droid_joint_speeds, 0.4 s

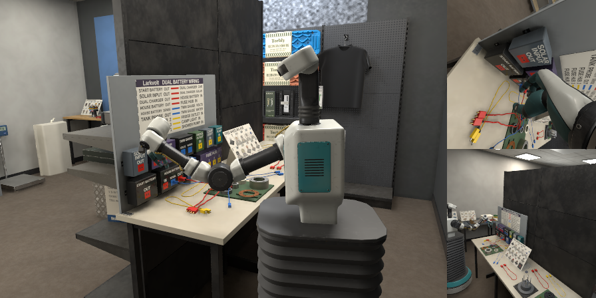R joints 62 -9 65 -48 -103 7, 605 -272 1082, -29 -40 -87, 85 -52 -5, 17, tips 15 25 125, 15 69 126, 6 43 74, -10 40 66, -22 39 59. Torso joints 335. Base. Camera 87 1048 1453, 18 -96 -21, -98 -18 -2

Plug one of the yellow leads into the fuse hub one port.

[0.00, 0.00, 0.00, 0.00, 0.00, 0.00, 0.83, 0.000, 0.000, 0.000, 0.000, 0.000, 0.000, 0.000, 0.000, 0.000, 0.000, 0.000, 0.000, 0.000, 0.000, 0.000, 0.000, -0.066, -0.180, 0.067]
